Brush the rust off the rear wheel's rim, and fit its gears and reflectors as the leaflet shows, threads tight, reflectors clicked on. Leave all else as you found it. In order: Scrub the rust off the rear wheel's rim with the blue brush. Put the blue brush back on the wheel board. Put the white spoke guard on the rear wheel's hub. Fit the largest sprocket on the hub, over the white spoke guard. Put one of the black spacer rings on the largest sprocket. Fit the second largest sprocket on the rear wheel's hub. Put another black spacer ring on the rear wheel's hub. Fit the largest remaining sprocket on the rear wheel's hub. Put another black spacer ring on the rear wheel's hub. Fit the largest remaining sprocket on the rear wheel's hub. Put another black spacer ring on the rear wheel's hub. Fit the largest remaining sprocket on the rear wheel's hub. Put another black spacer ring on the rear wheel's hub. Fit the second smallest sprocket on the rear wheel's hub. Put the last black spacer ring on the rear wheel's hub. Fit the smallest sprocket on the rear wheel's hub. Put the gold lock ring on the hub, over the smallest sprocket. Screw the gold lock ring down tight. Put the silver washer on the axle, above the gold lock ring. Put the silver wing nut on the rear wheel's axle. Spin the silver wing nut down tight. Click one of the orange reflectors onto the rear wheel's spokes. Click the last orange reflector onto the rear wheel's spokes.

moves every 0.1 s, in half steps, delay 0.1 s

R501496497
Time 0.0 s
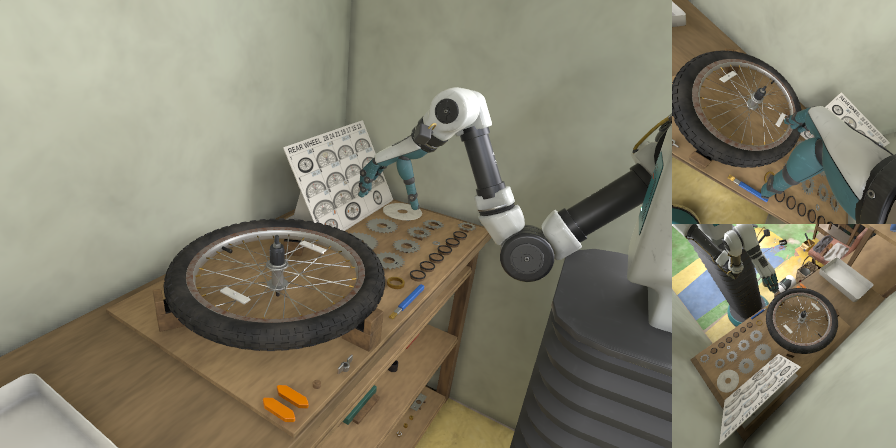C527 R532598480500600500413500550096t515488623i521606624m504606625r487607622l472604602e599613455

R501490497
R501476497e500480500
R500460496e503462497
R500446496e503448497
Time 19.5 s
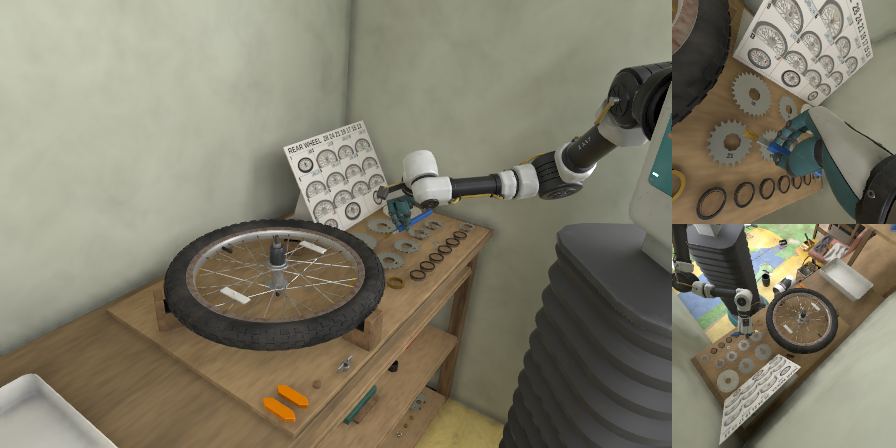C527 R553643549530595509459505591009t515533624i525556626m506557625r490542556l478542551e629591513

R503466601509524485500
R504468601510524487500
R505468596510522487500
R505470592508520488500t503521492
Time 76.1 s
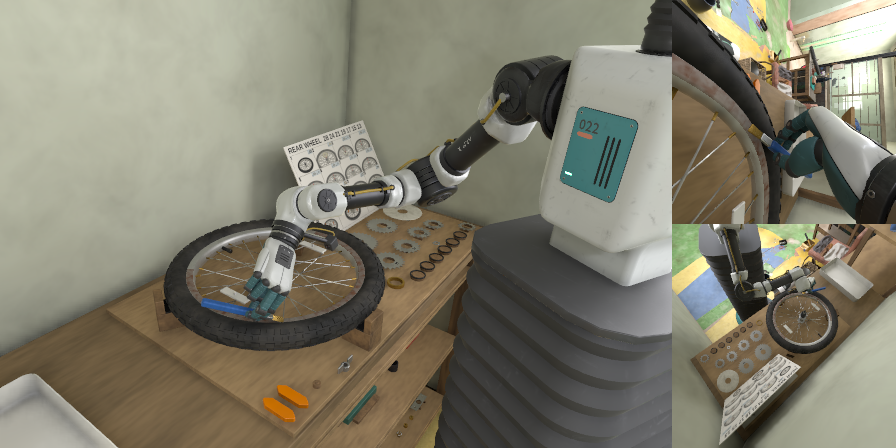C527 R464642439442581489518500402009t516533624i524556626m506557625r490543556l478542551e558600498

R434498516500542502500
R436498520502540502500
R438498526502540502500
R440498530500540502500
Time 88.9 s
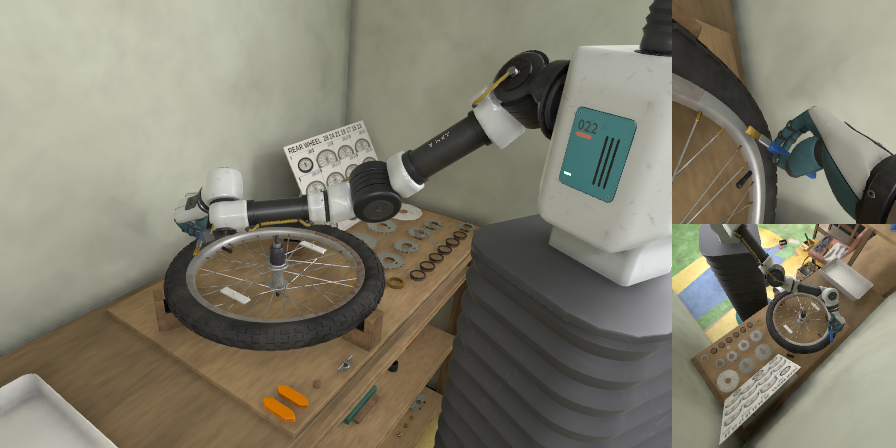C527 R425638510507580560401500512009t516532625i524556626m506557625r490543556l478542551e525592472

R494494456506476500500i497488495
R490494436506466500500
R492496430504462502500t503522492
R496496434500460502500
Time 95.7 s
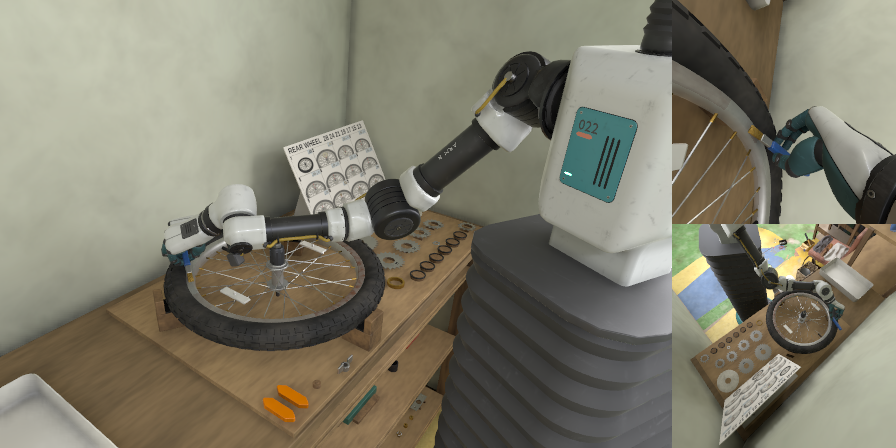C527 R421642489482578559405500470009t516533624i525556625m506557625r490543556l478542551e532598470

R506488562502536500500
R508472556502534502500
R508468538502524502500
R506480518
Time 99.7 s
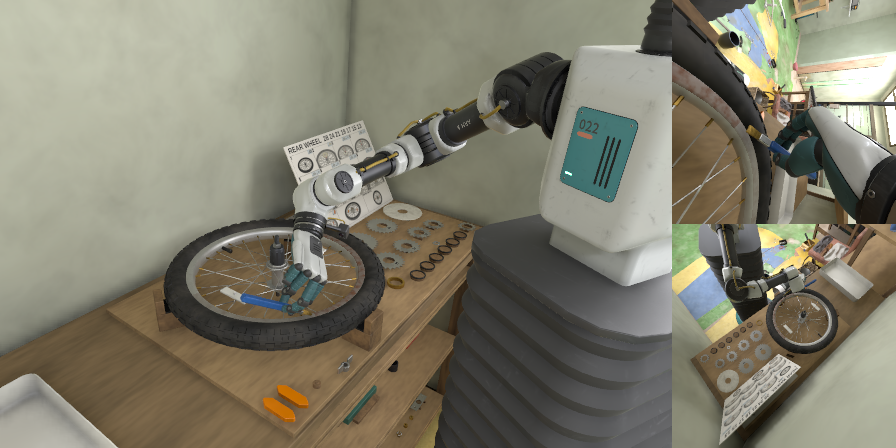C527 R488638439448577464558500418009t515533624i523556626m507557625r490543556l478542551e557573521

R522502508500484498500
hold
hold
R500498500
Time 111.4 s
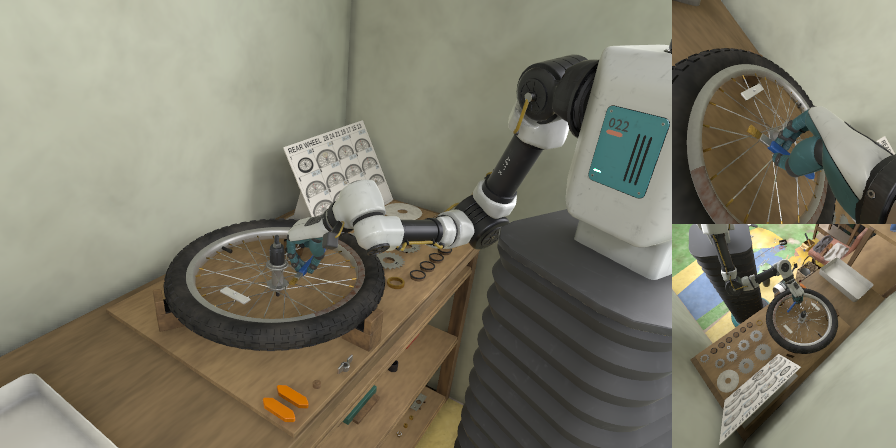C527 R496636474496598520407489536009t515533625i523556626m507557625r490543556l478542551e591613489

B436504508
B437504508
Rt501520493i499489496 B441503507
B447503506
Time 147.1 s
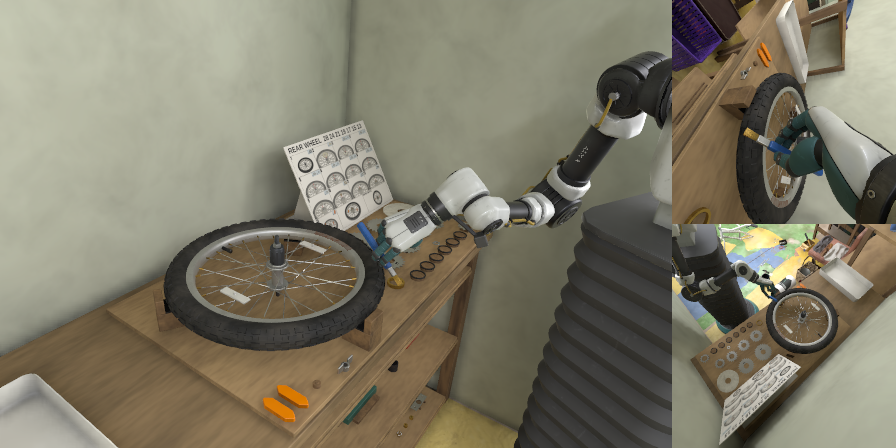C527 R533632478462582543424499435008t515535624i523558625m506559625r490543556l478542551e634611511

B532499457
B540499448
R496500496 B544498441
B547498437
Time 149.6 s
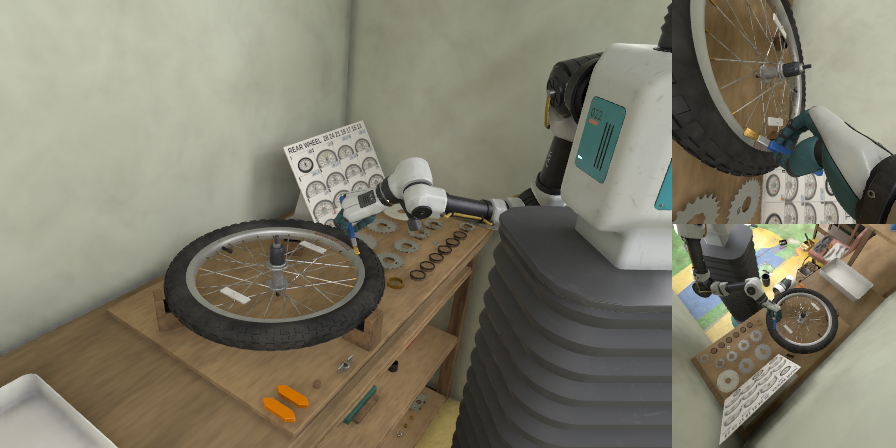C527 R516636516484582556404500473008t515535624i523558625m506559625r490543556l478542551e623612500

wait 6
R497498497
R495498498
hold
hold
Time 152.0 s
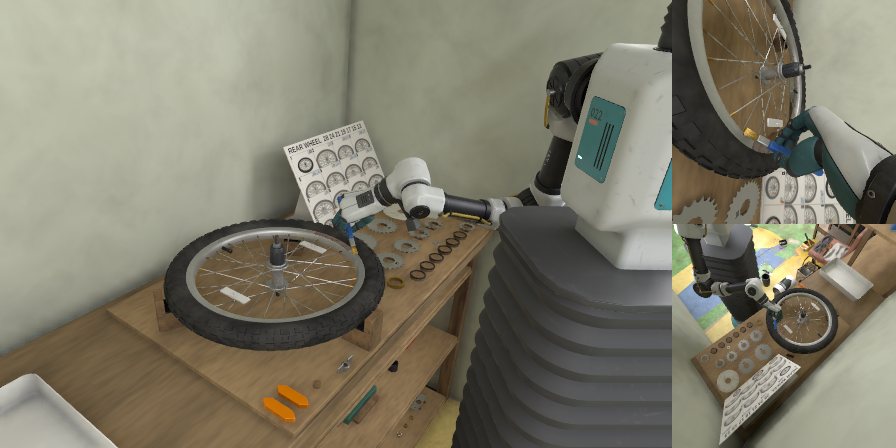C527 R515636516484582555404500472008t515535624i523558625m506559625r490543556l478542551e622612500

R486528532500476500500
R476522545500468500500
R467506545500466500500
R461500545500464500500
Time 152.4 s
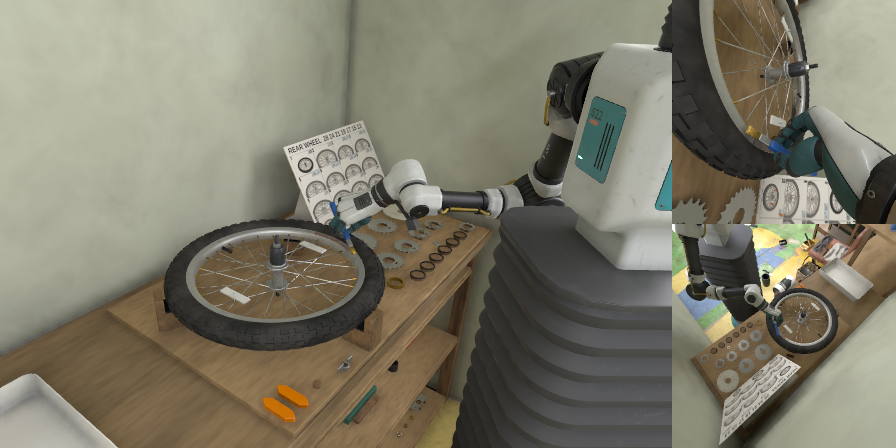C527 R511640523475582552410500456008t515535624i523558625m506559625r490543556l478542551e622602517

R455498541500464500500
R453498538500466500500
R452498536500466500500
R449498533500464500500
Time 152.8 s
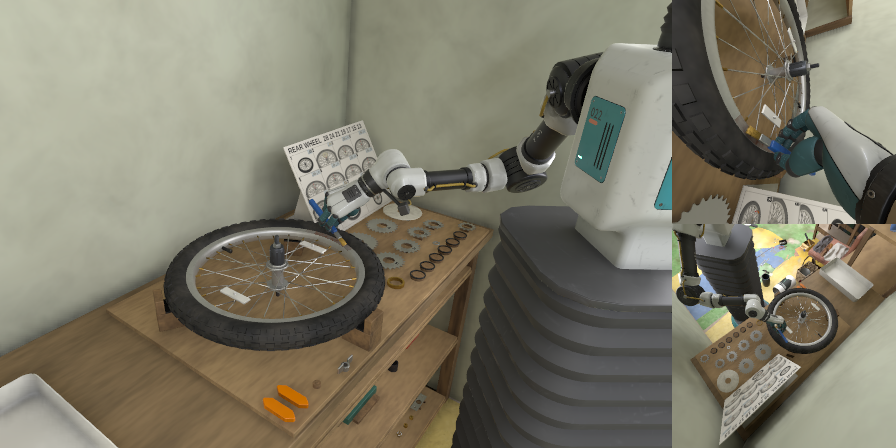C527 R502641532463582543425500434008t515535624i523557625m507559625r490543556l478542551e614593529

R446496532501464502500
R444496527501464502500
R446498521500466500500
R444498516500464500500
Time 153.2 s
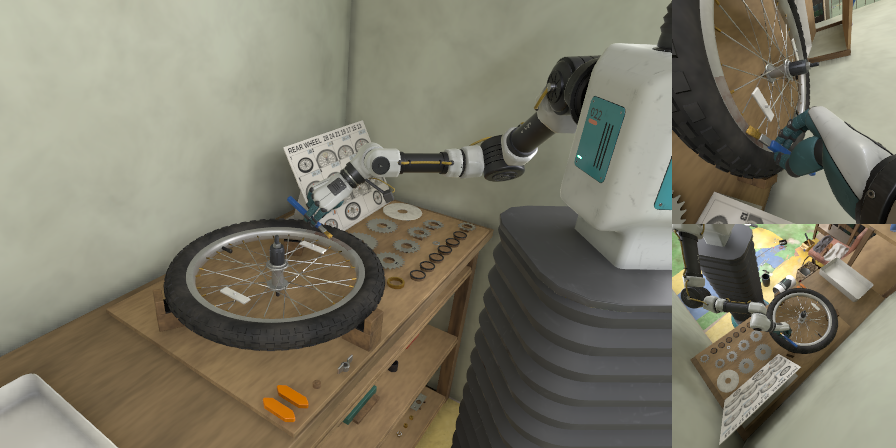C527 R490641538453582532444500417008t515535624i523557625m507559625r490543556l478542551e600591529

R442496512501464502500
R440496508501464502500
R441496506503466501500
R446482502503468501500
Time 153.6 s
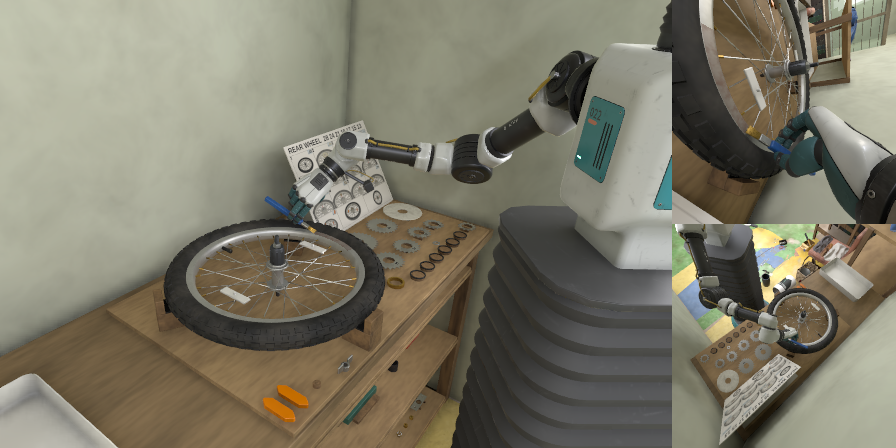C527 R477641541446582519467500406008t515535624i523557625m507559625r490543556l478542551e578589523

R454470498500472500500
R472474497500482500500
hold
hold
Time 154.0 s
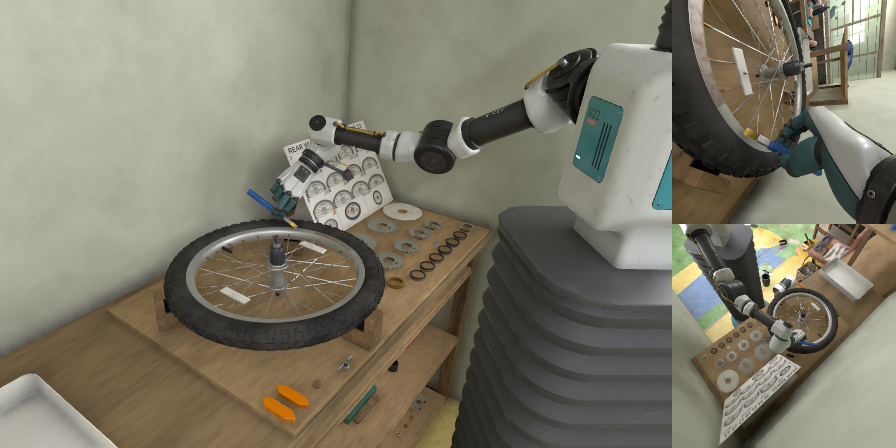C527 R468637540443582509483499401008t515535624i523558625m506559625r490543556l478542551e563581518

R506494499
hold
hold
R503494497
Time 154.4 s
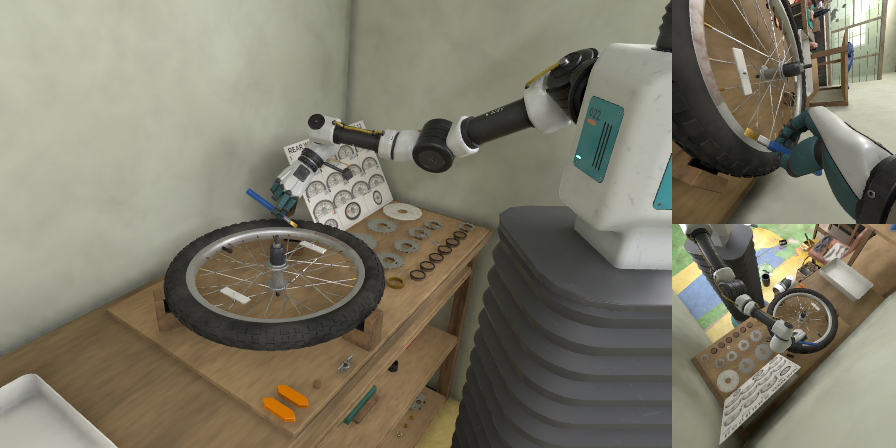C527 R469637541444582510483500401008t515535624i523558625m506559625r490543556l478542551e563581518

R506494498
hold
hold
hold
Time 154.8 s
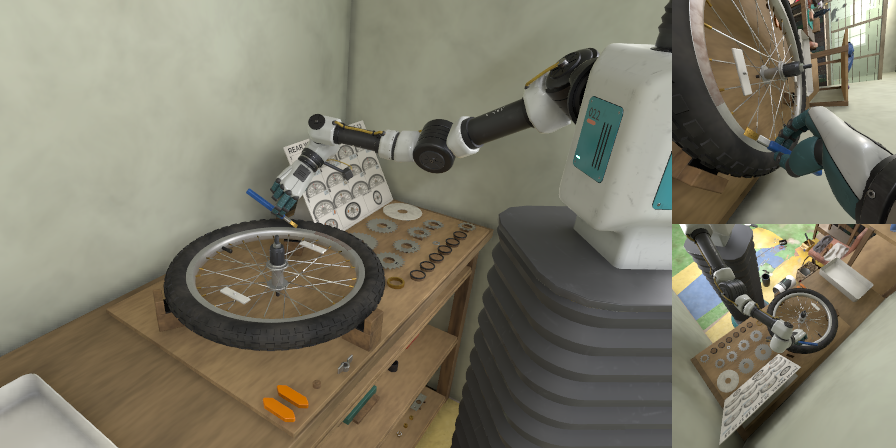C527 R469637541444582510483500401008t515535624i523558625m506559625r490543556l478542551e564581518

R522494499500510500500
R539494498500520500500
R551496497500524500500
R557494495501528502500
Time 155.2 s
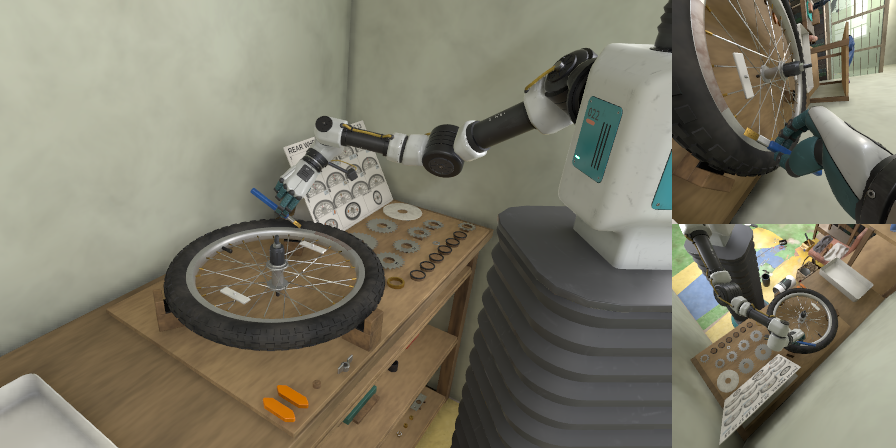C527 R474636541445582515474500403008t515535624i523558625m506559625r490543556l478542551e578587524

R562496488501534502500
R564496481500536500500
R564496477500538500500
R562498473500538500500
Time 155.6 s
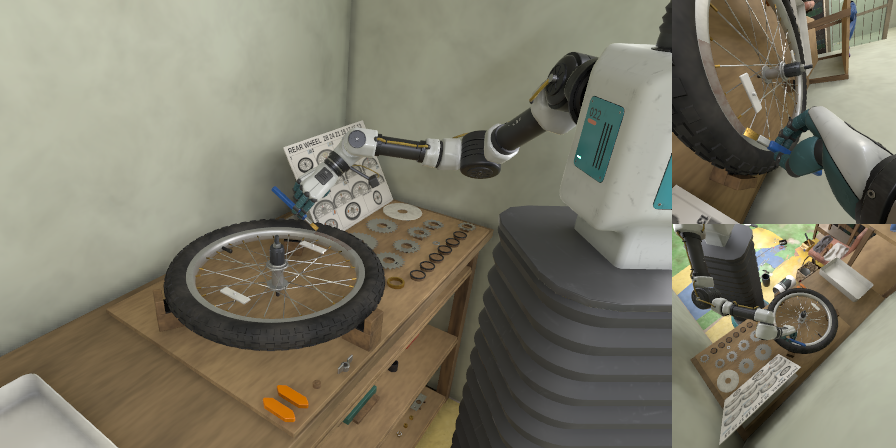C527 R487636540450582529451501413008t515535624i523558625m506559625r490543556l478542551e601588532

R561498469498538501500
R557496466498538501500
R555498461500538500500
R550498459500538500500
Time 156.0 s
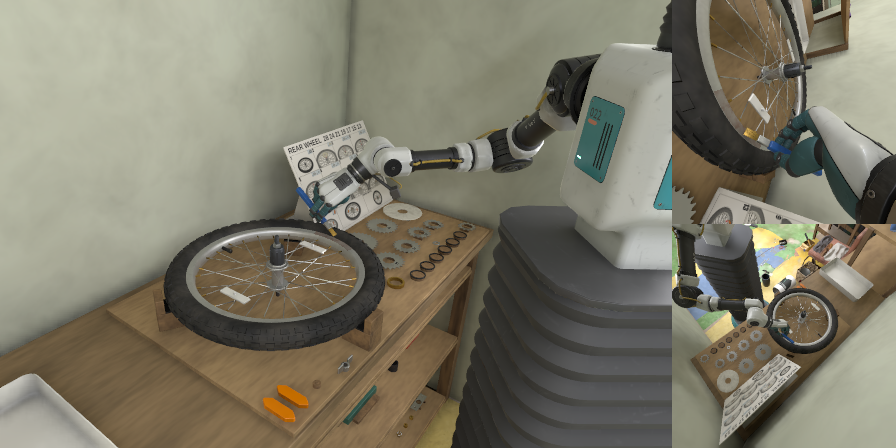C527 R500636534460582541429500429008t515535624i523558625m506559625r490543556l478542551e616588533

R548498455500538500500
R545498454500538500500
R542498451502538499500
R539502448502540499500
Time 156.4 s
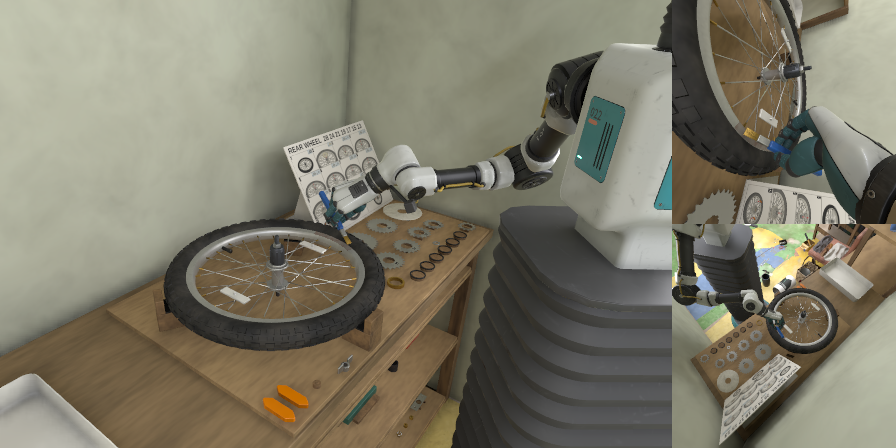C527 R511636525472582550413500451008t515535624i523558625m506559625r490543556l478542551e624600521

R532506449500536500500
R510514478500514500500
R486520517502488499500
R471516543502472499500
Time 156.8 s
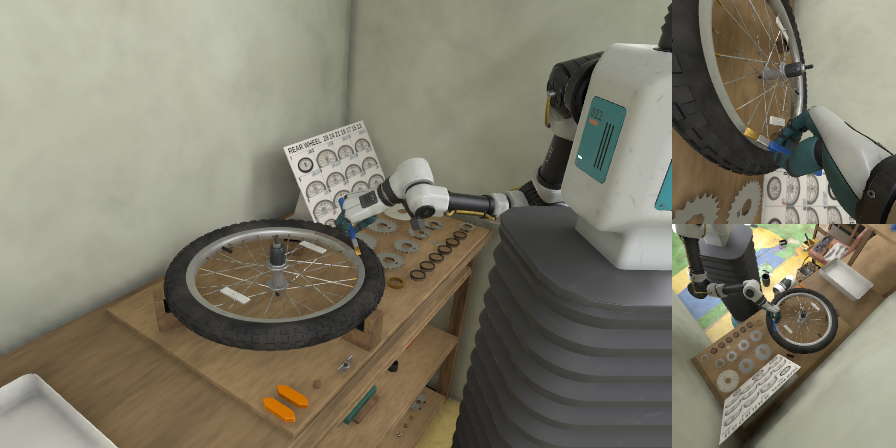C527 R516638518481582554406500466008t515535624i523558625m506559625r490543556l478542551e625607509

R464506548500466500500
R460500544500464500500
R458498538500464500500
R454496535500464500500
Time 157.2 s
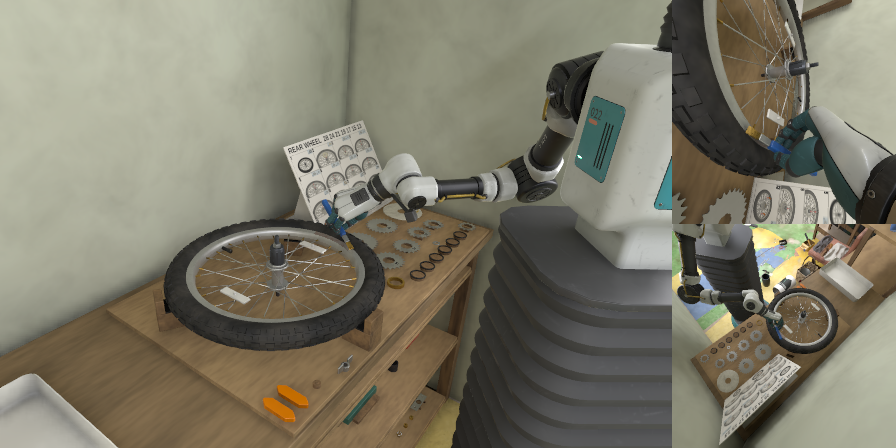C527 R508640528469582548417500445008t515535624i523558625m507559625r490543556l478542551e620595526

R452496534500466500500
R449498533500466500500
R446498532501464502500
R446498526501464502500
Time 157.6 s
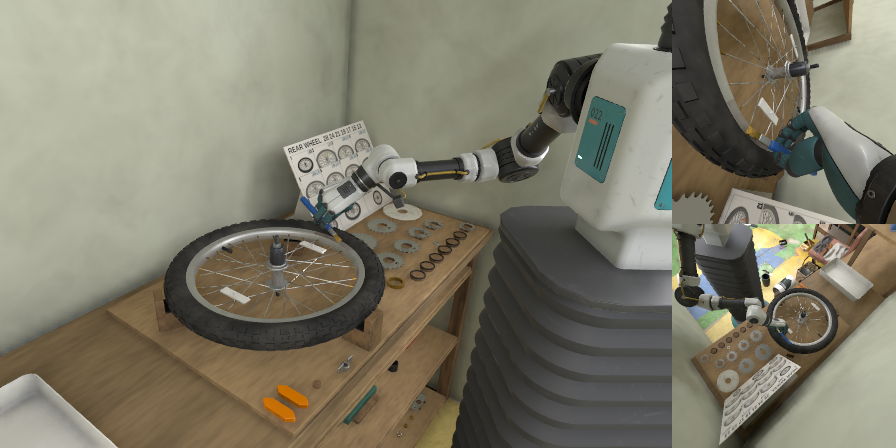C527 R497640536458582538433501425008t515535624i523557625m507559625r490543556l478542551e609590531

R444496522500464500500
R444496516500464500500
R442496512501464502500
R440498508501464502500
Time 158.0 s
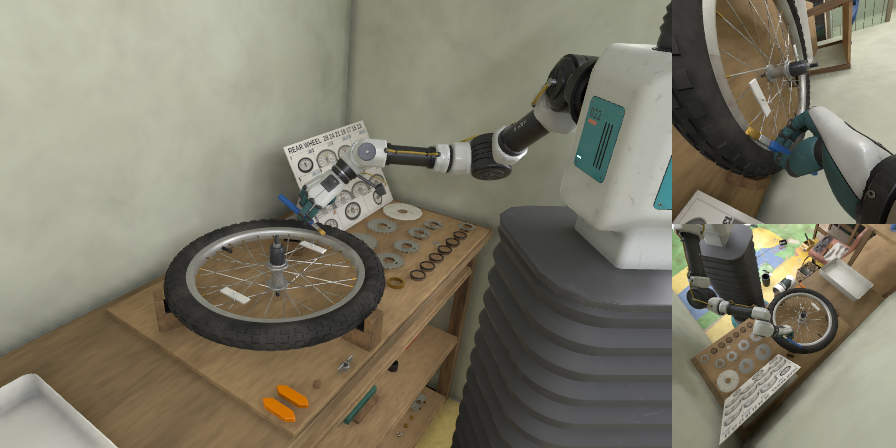C527 R485640540449582526455500411008t515535624i523557625m507559625r490543556l478542551e591590528

R443496505500466500500
R446484502500468500500
R452470499503472501500
R468472496503480501500
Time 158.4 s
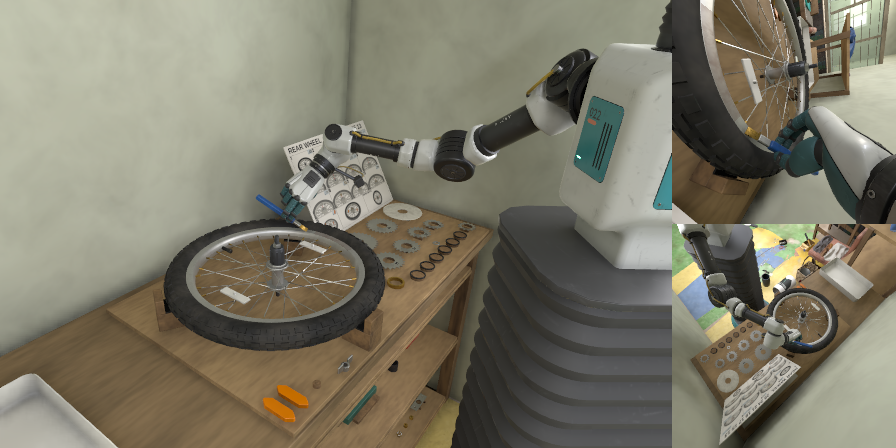C527 R472639541444582512478500403008t515535624i523558625m506559625r490543556l478542551e568584520

R492484497
hold
R506494499
hold
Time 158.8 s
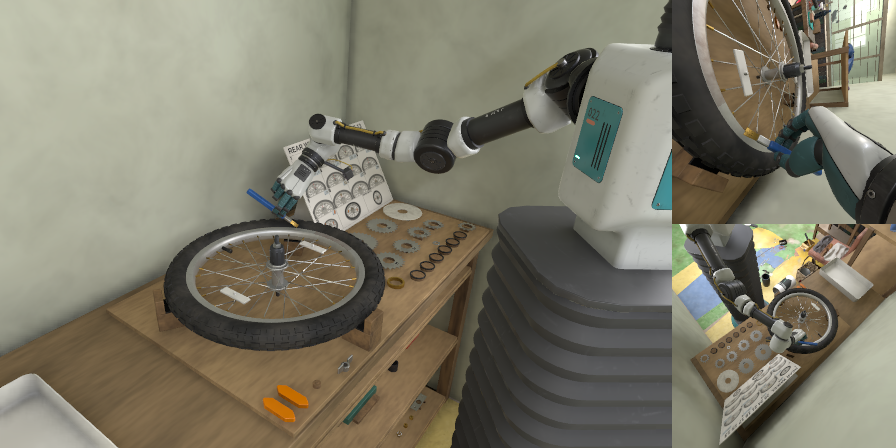C527 R469636541443582510484500401008t515535624i523558625m506559625r490543556l478542551e564582519

hold
R501484497
R503474497
R504478498
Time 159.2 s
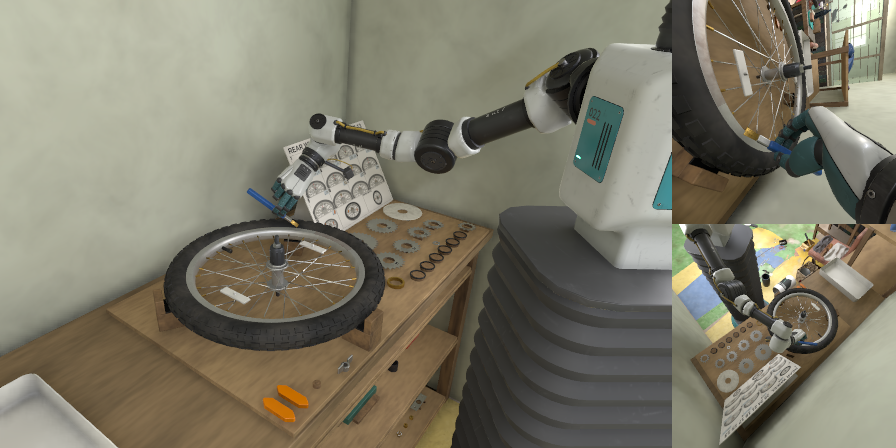C527 R469635541443582510484501401008t515535624i523558625m506559625r490543556l478542551e565582519

hold
hold
hold
hold
B498497504
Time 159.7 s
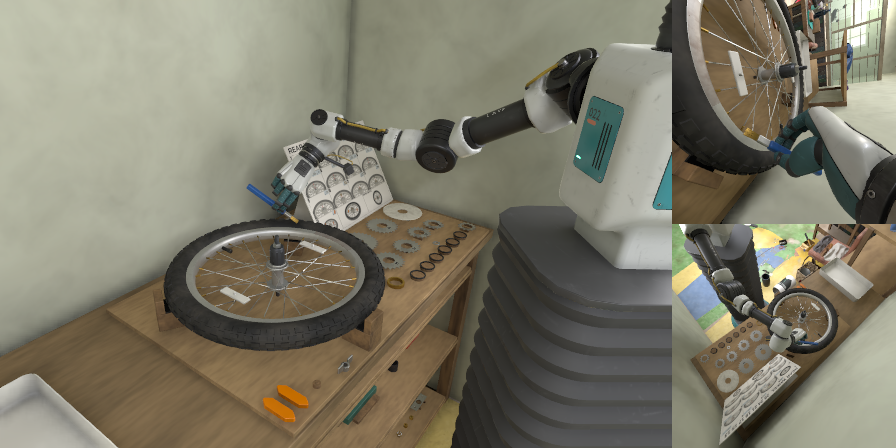C527 R469633541443582510484501401008t515535624i523558625m506559625r490543556l478542551e565582520

B496493509
B496492510
hold
hold
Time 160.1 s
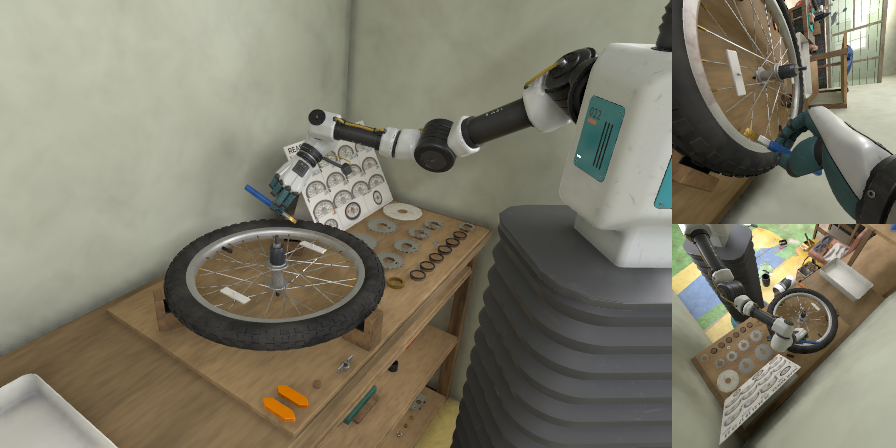C527 R468633541443582509486500401008t515535624i523558625m506559625r490543556l478542551e564581521

R501494491500500500500t505526489i498485494
hold
hold
hold
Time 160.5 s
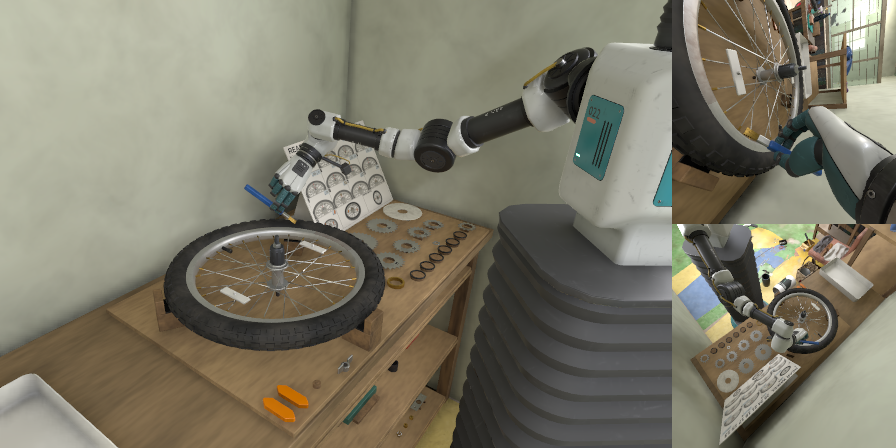C527 R468633540443582509486500401008t515535624i523558625m507559625r490543556l478542551e564582521

hold
R510498503500502500500
R512500504500504500500
R512506502
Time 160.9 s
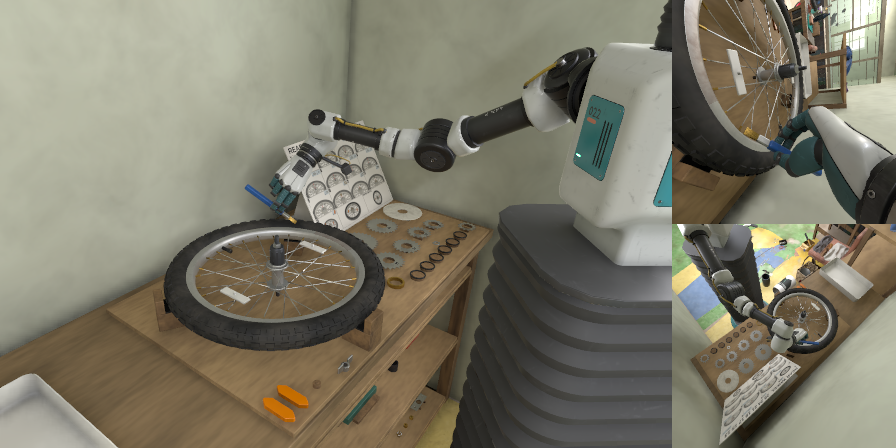C527 R469634541444582509485500401008t515535624i523558625m507559625r490543556l478542551e566582522

R506510500
hold
R501500497
hold
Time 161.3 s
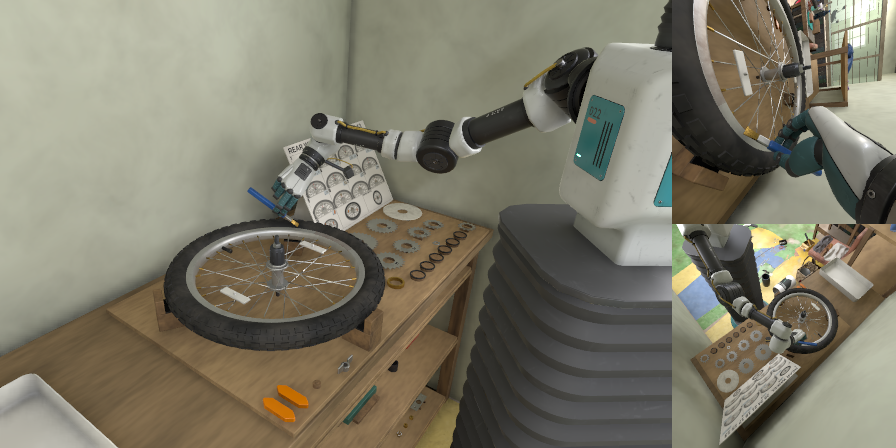C527 R469636541443582509484500401008t515535624i523558625m507559625r490543556l478542551e566582521

hold
hold
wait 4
R523496499500512500500
R542498498500522500500
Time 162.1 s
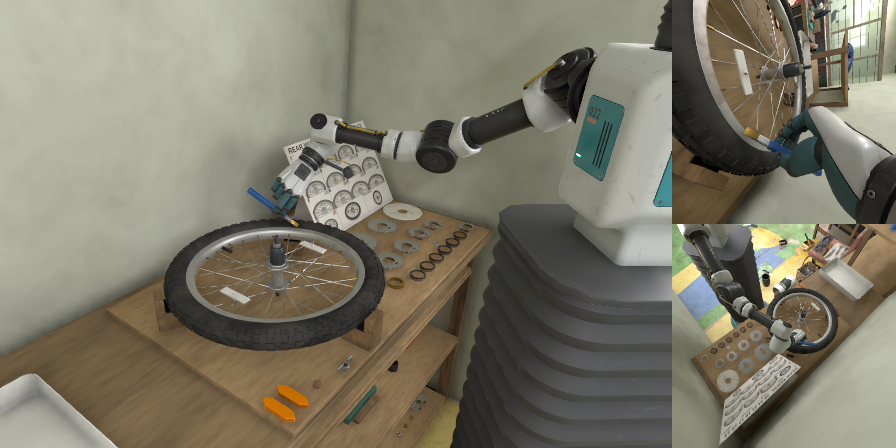C527 R470636541444582511481500402008t515535624i523558625m507559625r490543556l478542551e569584523

R554500495500528500500
R559496491501532502500
R566496486501536502500
R567496479498538501500
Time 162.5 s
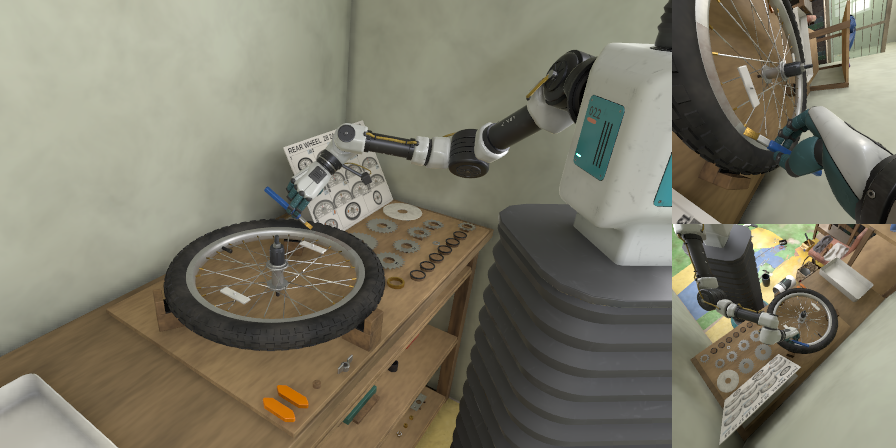C527 R483636541448582525458501409008t515535624i523558625m507559625r490543556l478542551e593588532

R564498476498538501500
R562498472500538500500
R560498467500538500500
R558498461500540500500
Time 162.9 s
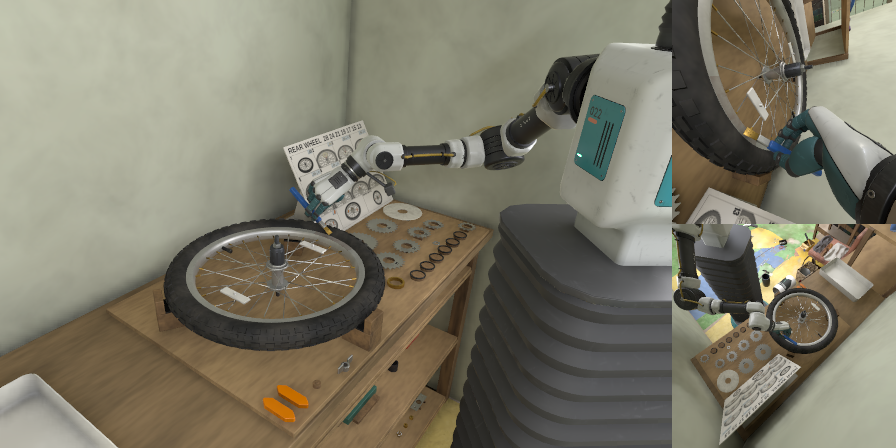C527 R497636536457582538435501424008t515535624i523558625m507559625r490543556l478542551e611586537

R555498460500540500500
R552496457500540500500
R548498454500540500500
R545504451501540502500
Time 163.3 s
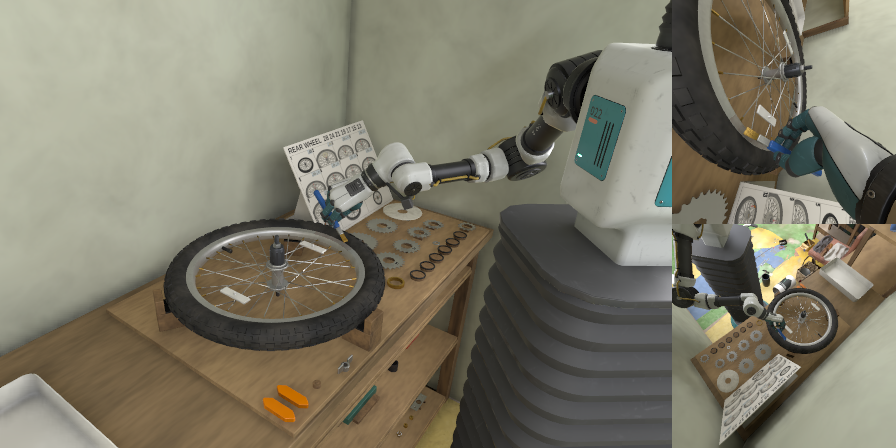C527 R508636528469582548416500446008t515535624i523558625m507559625r490543556l478542551e621594530

R535508458501534502500
R508516488502510499500
R480518521501484497500
R463514541499468498500
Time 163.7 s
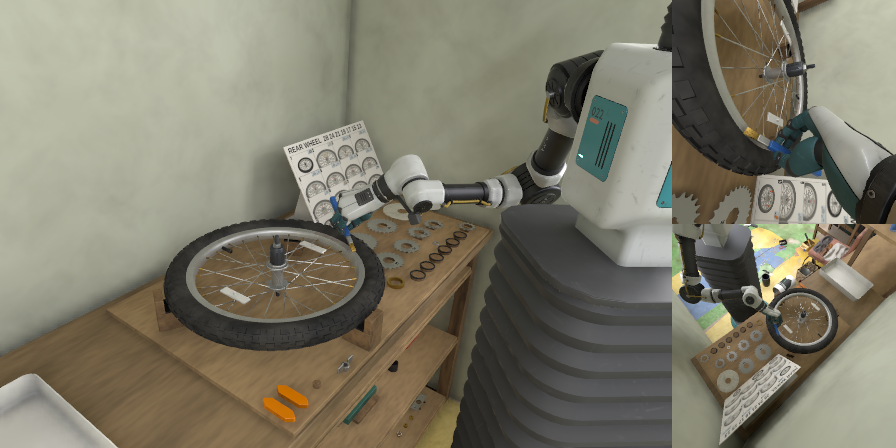C527 R511639525473582551412500453008t515535624i523558625m507559625r490543556l478542551e623601522

R455504544500464500500
R452498541500464500500
R450496536500464500500
R446496533501464502500
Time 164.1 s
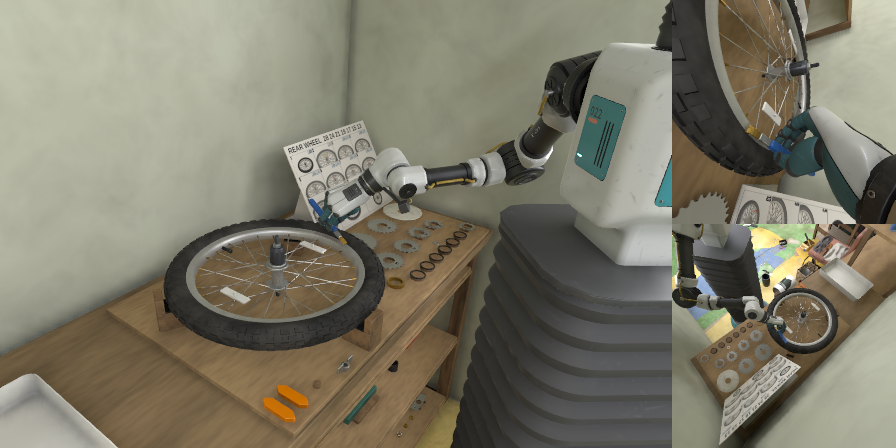C527 R501640533461582542427500432008t515535624i524558625m507559625r490543556l478542551e615591533

R446498531501464502500
R444498527501464502500
R442496522500464500500
R440496516500464500500
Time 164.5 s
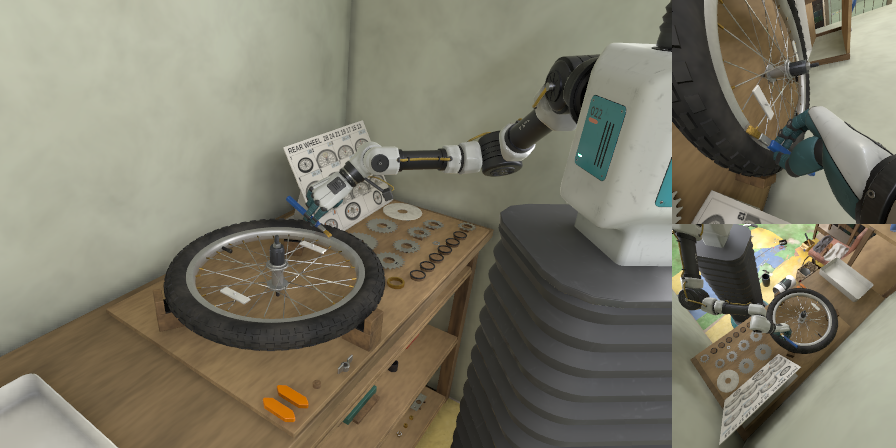C527 R489640539452582530447500415008t515535624i524558625m507559625r490543556l478542551e601590533

R439496514501462502500
R439498510501462502500
R441494505503464501500
R445478499503466501500
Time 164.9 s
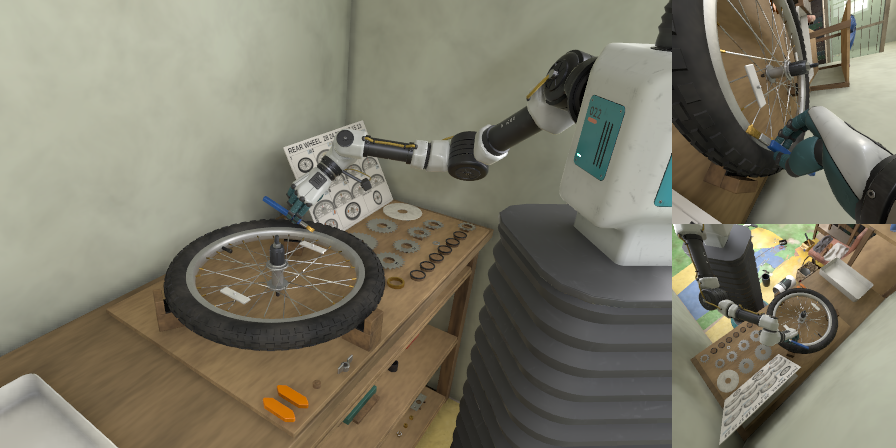C527 R476640542445582516471500404008t515535624i524558625m507559625r490543556l478542551e579589526

R455468497500472500500
R475476497500484500500
R494490496
hold
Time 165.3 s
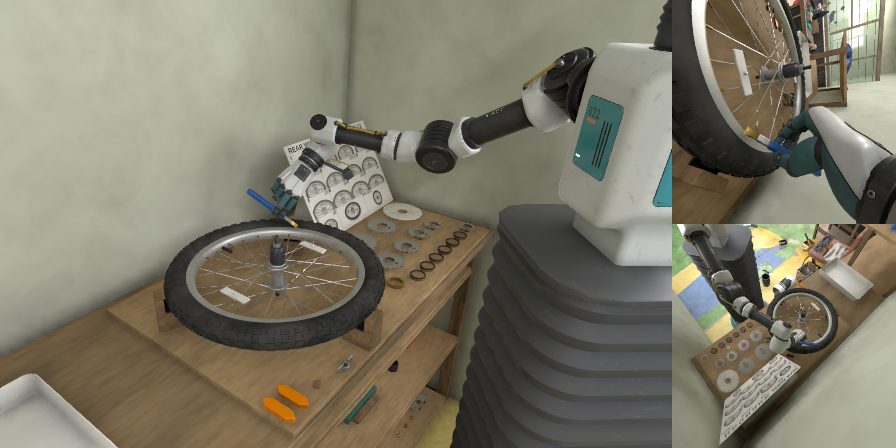C527 R469637541443582508484499401008t515535624i524558625m507559625r490543556l478542551e565582521

hold
hold
R504492498
R503482497
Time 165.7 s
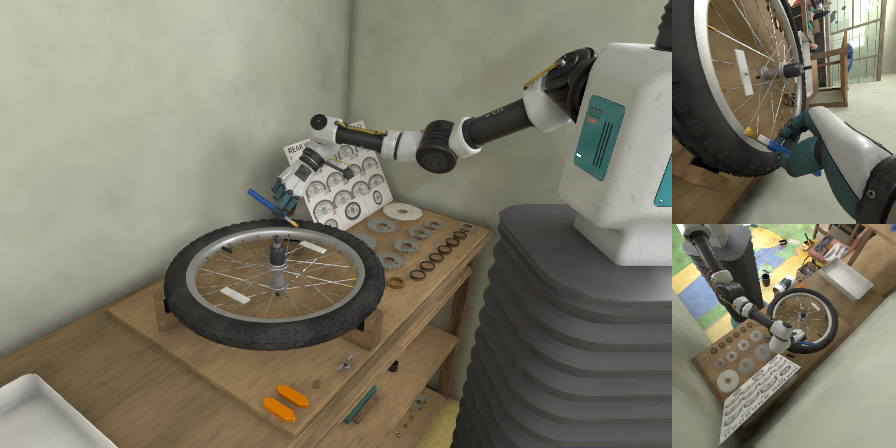C527 R469636541443582509484500401008t515535624i524558625m507559625r490543556l478542551e566582521

R503472497
R504476498
hold
hold
